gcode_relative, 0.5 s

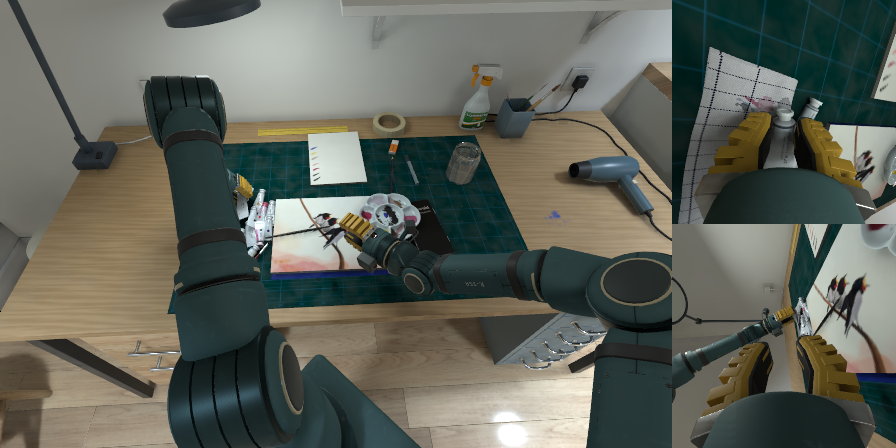R 433 338 139, 2 99 -17, 16 -17 -97, 29. L 376 690 42, 43 -5 -90, 68 -64 36, 22. Camera 66 50 762, 45 41 -79, 67 -74 0

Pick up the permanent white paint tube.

T1 G91 G1 X-0.1 Y0.1 Z0.0 A0.0 B0.0 C0.0 S27.2
T2 G91 G1 X11.2 Y-10.4 Z9.7 A-10.6 B-10.6 C1.2 S8.9
